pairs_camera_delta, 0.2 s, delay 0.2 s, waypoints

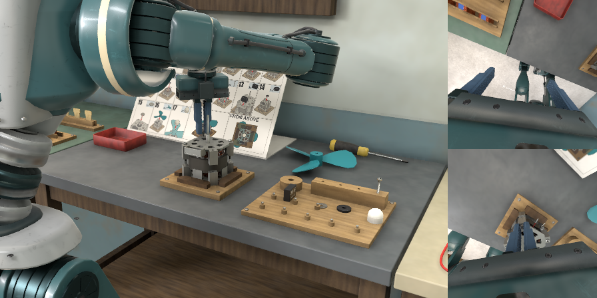R -48 -48 1154, 0 95 31, 96 -9 26, 7. L -418 -189 1142, -1 95 32, 93 12 -33, 110. Base. Camera 435, 1 -95 -32

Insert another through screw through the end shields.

R: position x=+0 y=+3 z=+1 rotation rx=+0.1 ry=+0.6 rz=+0.4 grip=-7 | L: position x=+0 y=+0 z=+0
